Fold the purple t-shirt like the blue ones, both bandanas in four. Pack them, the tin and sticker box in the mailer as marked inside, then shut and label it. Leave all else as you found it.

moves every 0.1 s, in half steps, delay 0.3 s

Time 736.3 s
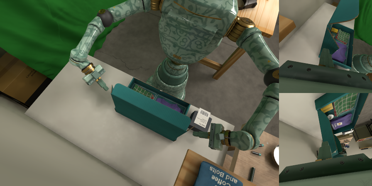C567 R460701337558564450565500576000e454667433 L570703279426564522528500596000e646646327

R504498501 L499498504
R508498500 L496496510e510502501
R514498500 L493496516e514500502
R520498500 L493496519e514498502
R521498501 L489496520e513502501
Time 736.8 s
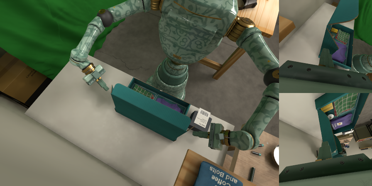C567 R460701337558564450565501576000e454668433 L570703280427564522528500596000e646645327

R523498502 L488498522e516504504
R524500501 L488500522
R524500498 L485500519
R524500498 L485500519
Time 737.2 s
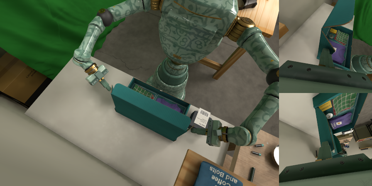C567 R464701337558564450565501576000e454668434 L568703284426564522528500596000e649646328

R523500499 L488500519
R518500501 L490500516
R513500501 L493500513
R510502504 L497502511
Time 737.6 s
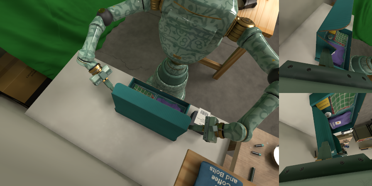C567 R469701337558564450565501576000e453668435 L565703288427564521528500596000e651645328

R509504508 L503504511
R510506515 L507504515
R513508521 L510506521
R513508524 L512508525
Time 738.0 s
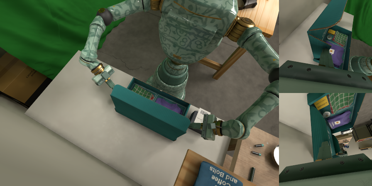C567 R472702337558564450565501576000e453669436 L564704290427564522528500596000e652645328

R513510524 L512512525
R513512524 L512512525e526510508
R513512524 L513514524e530518509
R515514522 L513514524
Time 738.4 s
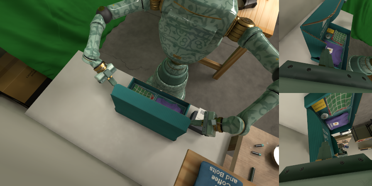C567 R474704341558564450565501576000e452669441 L566705295426564521528500596000e656645330

R513516524 L512514522
R512514522 L510514521
R512514520 L510514521
R509510514 L508512518
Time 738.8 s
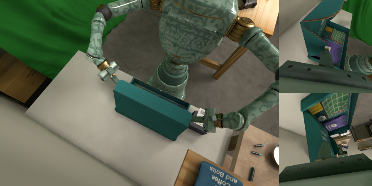C567 R477707347558564450565501576000e450671448 L569709300426564521528500596000e663648332

R504506510 L506506511
hold
L501500501
L500500500
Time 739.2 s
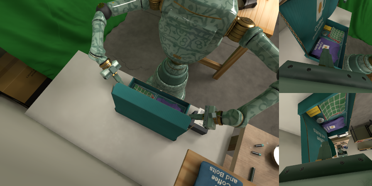C567 R479710350558564450565501576000e450672451 L571711304426564522528500596000e665648333

R501500501
R500498503 L501498499
R492496506500498500500 L510496496
R480494509500496500508 L518494490499502501508
R471490513500496500500 L525490482499506501500
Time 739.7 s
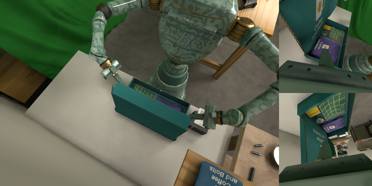C567 R479710351558564450565500576000e450672451 L571712304426564522528500596000e665649333

R462488514500494500510 L528486474499506499516
R459484505500492500500 L526482467499506499500
R459480497500492500511 L519480463500508500511
R460478484500492500500 L510480457500510500500
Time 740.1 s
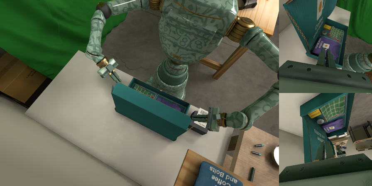C567 R474708353560564451563501578016e450671452 L575710301427564523531500595016e666649333

R460478473499490501508 L500480453499510501508
R465480464500490503500 L489480454499510501500
R474480458500492503507 L481480457497508500507
R481480454499492501500 L475482457497508500500
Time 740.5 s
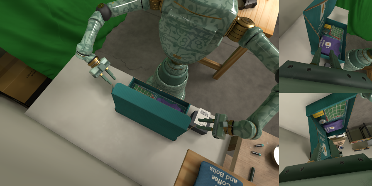C567 R465704351563564455557501582035e450670447 L579706292428564528537501593035e663648332

R485482455499492501500e535494414 L471484461499510499500
R496488458500492500500e541498423 L467488474500508500500
R508498466500494500500e534498438 L467494488499506501500
R516498474500496503500e523500461 L472496498
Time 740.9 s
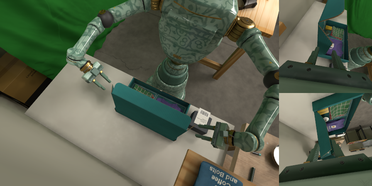C567 R459700341565564460551502586042e455668431 L574701282430564532543502590042e649650327

R519496483499498501503e514502480 L476496505499502501503
R515498490e507508493 L482498508
R513500493500500500500 L486498509500500500500
R520500491 L482500510
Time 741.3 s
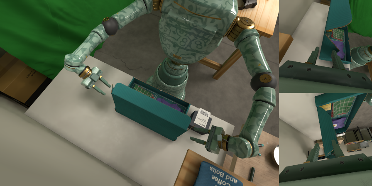C567 R461699334567565463547502588044e462667417 L567700280432564535547503588042e636652325

R524498490 L478498512
R525500488 L476500513
R524500487e507514496 L476498513
R518500490 L482498510
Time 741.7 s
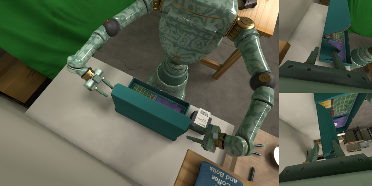C567 R465699332567564463547502588045e463669416 L563700282432564535548503588045e634652325

R514498494 L487498507
R508498497 L492500506
hold
hold
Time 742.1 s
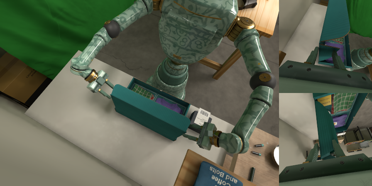C567 R469699330567565463547502588045e464670415 L559700284432564535548503588045e634651325

hold
R504500501500498500500 L499502504
R507504501499496501500 L499504507497502500500
R510508507494496503500 L503508511493506502500
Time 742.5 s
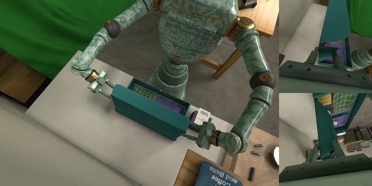C567 R470699330567564463547502588045e464671415 L558700284432564535548503588045e634651325

R513510515489494506500 L506512520490508504500
R515512525486494506500 L511514527487506507500
R518512528485496507500 L515514528485504507500
R516514529486496509500 L516514529483504509500
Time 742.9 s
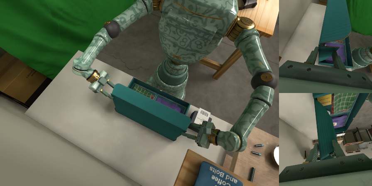C567 R471700331567565463544505589045e464672416 L559702286432565535550506586045e635651325

R515514528485496507500 L515514528483502509500
R516516526483498509500 L513514527485500507500
R518516528483500509500 L515514528485500507500e547500512
R516514526485500507500 L515514528483500509500e547500514
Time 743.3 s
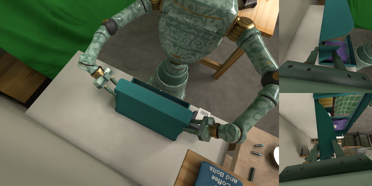C567 R474703337564564457540520589045e458680430 L562705292429564529552522582045e650650327

R516514526485498507500 L513514527485500510500
R515516525485498507500 L513514527486500509500
R515518525485500507500 L513516527485500507500
R513516524485500507500 L512516525485500507500
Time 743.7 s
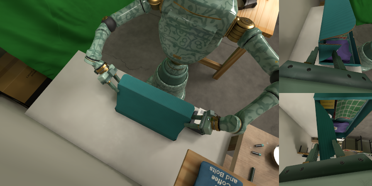C567 R478707343559562449538534586045e456686442 L565708298424562521550535579046e660651330

R513514521487500507500 L510516521487500507500
R510512515489500506500 L509512517489500506500
R509508511493500504500 L505508513492500503500
L502504507
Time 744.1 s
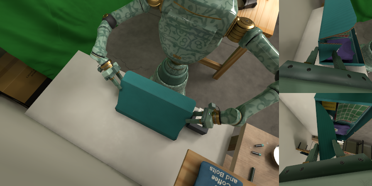C567 R480710348556560443536545582045e456689450 L568711303421560514548546575046e667653333

R501502501 L500502503
hold
hold
R504502504499498501497 L502502504499502501497
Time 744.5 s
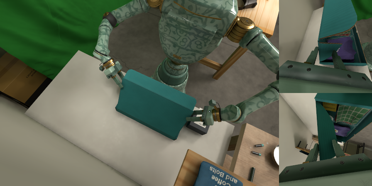C567 R481711350554559440535550580045e456690454 L569713304420559511547550573046e670654335

R506504511494498503495 L504504510494502503495
R509510517492498506500 L507508515490500504500
R512514520489498506500 L510514521487502505500
R513516521487498507500 L512516522486502506500
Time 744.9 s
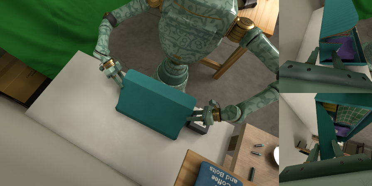C567 R481712350554559440534551579040e456690455 L569713305419558511547551572041e670655335

R513516521486498509500 L512518522486502506500
R512518520486498509500 L512518522486502506500
R512518520486498509497 L512520520485502507497
R512518520485498510500 L510520518485502507500
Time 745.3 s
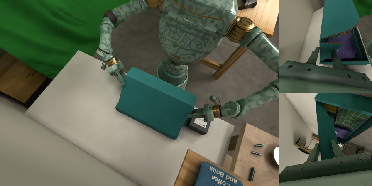C567 R483715354552556435530559575040e457692461 L571716309417556507546560566041e675657338

R512520520485498507500 L510520518485500507500
R512520517485500507500 L510520518485500507500
R512522517485500507500 L510522518485500507500
R510524518485500507500 L510524518486500509500
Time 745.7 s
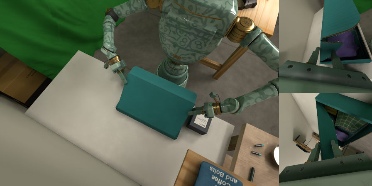C567 R486719359549552430524569568038e458694469 L574721313414551501543570557038e680661341

R509524517485500507500 L509524517486500509500
R509524514485500507500 L509524517485500507500
R509524514485500507500 L509524517485500507500
R509524514485500507500 L507526515485500507500
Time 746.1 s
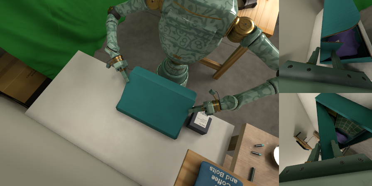C567 R488724363546546424520578559037e461697476 L576726317411546496538579549038e684666345

R510526512485500507500 L506526514485500507500
R509524511485500507500 L507526513486500509500
R509522511487500507500 L506524511487500507500
R507518507490500504500 L503520508490500504500
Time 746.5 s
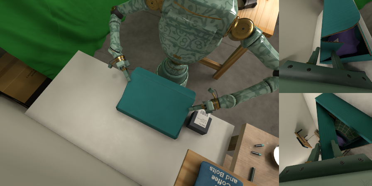C567 R489730366543539418514586549037e467702484 L578732321408539490533587538038e688676351

R504512504492500503500 L502514507493500504500
R504506501 L500508503
hold
hold
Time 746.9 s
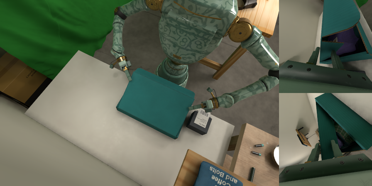C567 R490734368541535416510590542037e471705486 L579736322407534487529591531039e689682355

R501500499504494507500 L504496496501498496500
R500498497509490514500 L508492491503496491500
R499498499510490515500 L510486490507492487503
R500500500509490514500 L511482488510488484504
